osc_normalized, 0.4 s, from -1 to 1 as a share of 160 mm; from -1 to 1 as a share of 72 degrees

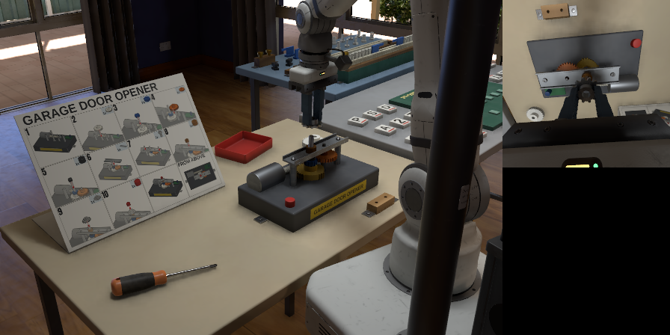R 474 -23 201, 1 0 -100, -26 97 0, 25. Base. Camera -491 636 645, 80 -41 -44, -47 -88 -3

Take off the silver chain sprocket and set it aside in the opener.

[-0.062, -0.294, -0.149, 0.000, 0.000, 0.000, 0.75, 0.000, 0.000, 0.000]
